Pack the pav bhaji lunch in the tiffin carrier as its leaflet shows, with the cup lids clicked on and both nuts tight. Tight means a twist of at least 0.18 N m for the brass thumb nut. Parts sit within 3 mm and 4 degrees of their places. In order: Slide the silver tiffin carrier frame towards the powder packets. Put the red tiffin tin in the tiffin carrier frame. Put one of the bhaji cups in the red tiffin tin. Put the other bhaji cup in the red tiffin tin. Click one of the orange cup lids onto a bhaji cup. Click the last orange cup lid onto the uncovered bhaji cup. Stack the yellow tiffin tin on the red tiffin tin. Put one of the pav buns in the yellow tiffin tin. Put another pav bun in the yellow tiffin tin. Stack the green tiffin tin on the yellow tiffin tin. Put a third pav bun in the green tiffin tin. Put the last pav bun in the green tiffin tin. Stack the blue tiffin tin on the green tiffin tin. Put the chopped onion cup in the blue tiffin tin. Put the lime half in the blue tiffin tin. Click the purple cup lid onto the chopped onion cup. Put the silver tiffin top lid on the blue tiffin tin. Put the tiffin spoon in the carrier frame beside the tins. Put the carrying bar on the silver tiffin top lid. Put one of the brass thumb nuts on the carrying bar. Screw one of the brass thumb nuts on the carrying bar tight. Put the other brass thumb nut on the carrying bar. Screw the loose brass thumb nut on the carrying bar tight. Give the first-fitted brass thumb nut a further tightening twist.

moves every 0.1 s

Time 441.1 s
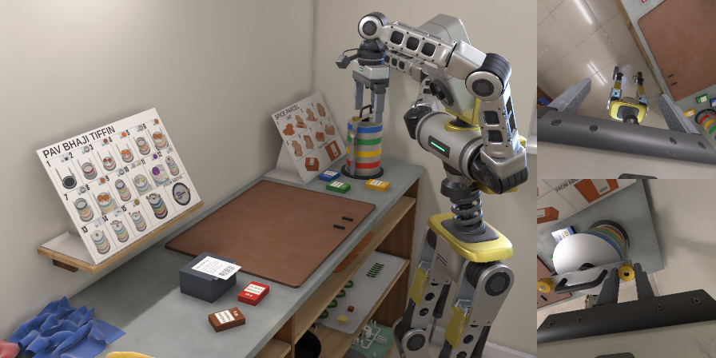C522 R610669845500600500563500578024e648626786 L563609616500600500474500597110e626579591

R500506500
R500505500
R500504500
hold
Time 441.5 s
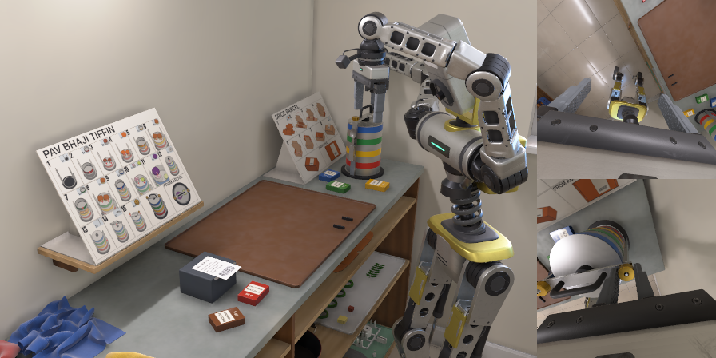C522 R610672845500600500563500578024e649627786 L563609616500600500474500597110e626579591

hold
R500501501500521500500e500495498
R500501501500542500500
R500501501500549500500
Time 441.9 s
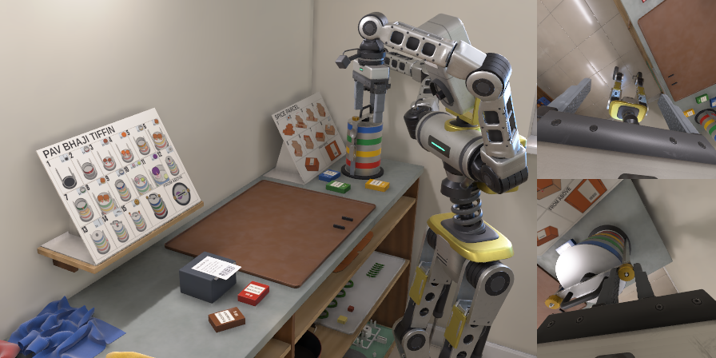C522 R610672845500600500584500554024e649625785 L563609616500600500474500597110e626579590

R500501500500549500500
R500501500500549500500
R500501500500549500500
R500501500500549500500
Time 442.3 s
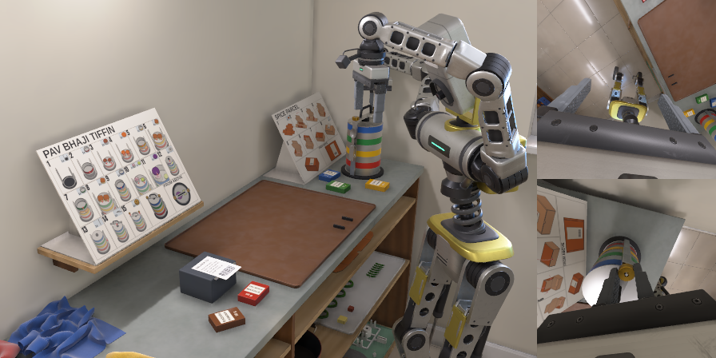C522 R610672845500600500598500482024e649624785 L563609616500600500474500597110e626579591

R499501500500549500500e497492499
R499501500500549500500
R499501500500549500500
R499501500500549500500
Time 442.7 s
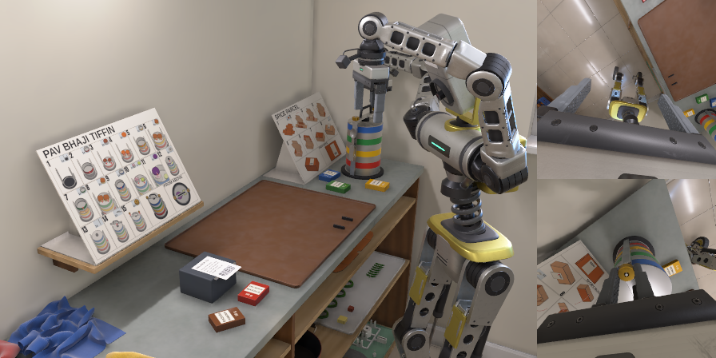C522 R610672845500600500559500420024e648621784 L563609616500600500474500597110e626579591

R499501500500549500500
R499501501500549500500
R499501501500550500500e495491498
R499501501500550500500
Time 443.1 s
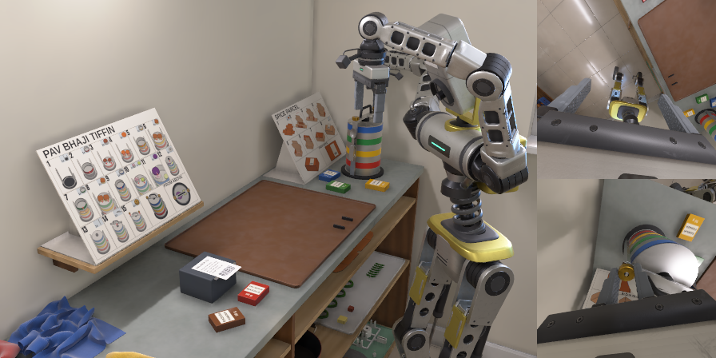C522 R610672845500600500488500401024e646617783 L563609616500600500474500597110e626579591

R499501501500546501500
R499501501500528501500
R499501501500509500500
hold
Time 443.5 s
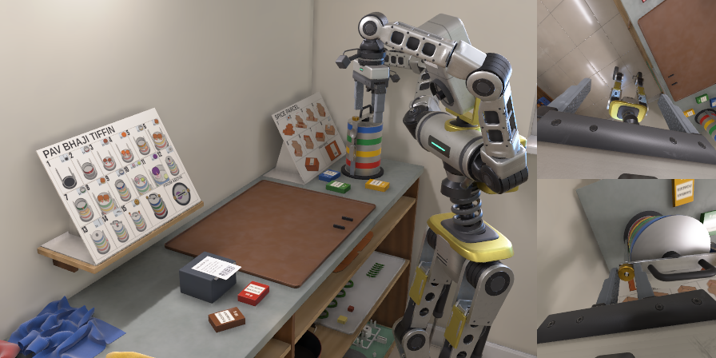C522 R610672845500600500447500415024e646616783 L563609616500600500474500597110e626579591

hold
R500500500500500500500
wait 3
R500500501500500500510
hold
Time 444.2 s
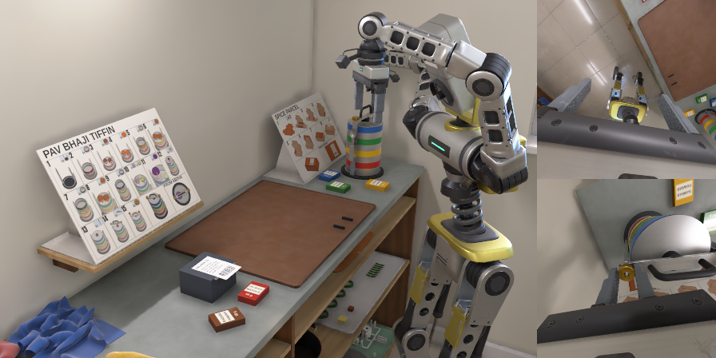C522 R610672845500600500446500416035e646616783 L563609616500600500474500597110e626579591

hold
R500500500
R500500500500491500500
R500500500500471500500
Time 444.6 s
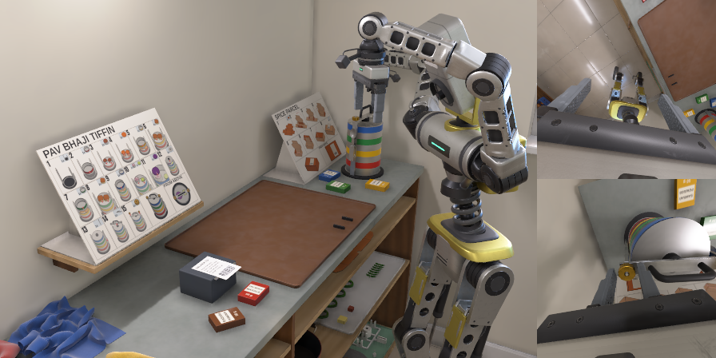C522 R610672845500600500451500413034e646616783 L563609616500600500474500597110e626579591

R499501500500455500500
R500501500500450500500
R500500500500449500500
R500499500500449500500
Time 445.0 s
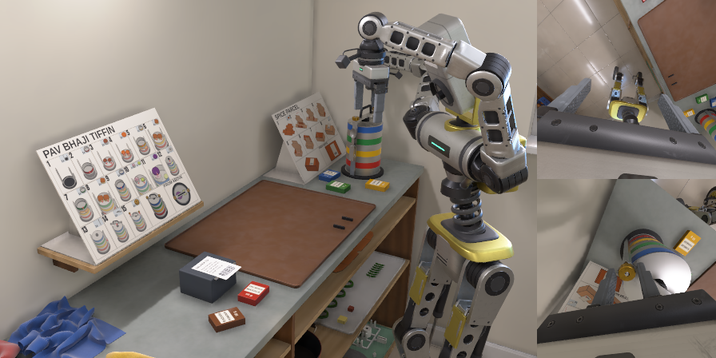C522 R610672845500600500531500405034e647619784 L563609616500600500474500597110e626579591

R500500500500449500500
R500500500500449500500
R500500500500449500500e500502501
R500500500500449500500
